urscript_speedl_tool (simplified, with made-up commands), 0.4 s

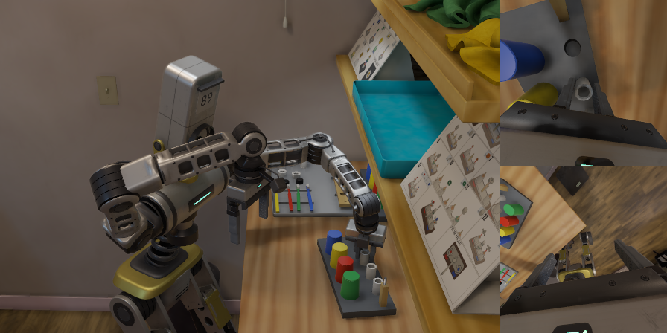R -5 701 1086, 0 100 0, -52 0 -85, 110. L 341 1042 1438, 8 98 19, 92 -1 -38, 33. Base. Camera 1932, 0 46 89, 100 1 0

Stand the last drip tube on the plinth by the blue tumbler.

right: speedl(in_tool([0.000, 0.000, 0.000, 0.00, 0.00, 0.00]), a=5)
right: rq_move(0)
left: speedl(in_tool([0.025, -0.016, -0.066, 0.00, 0.00, 0.00]), a=5)
left: rq_move(159)
set_base([0.000, 0.000, 0.000])
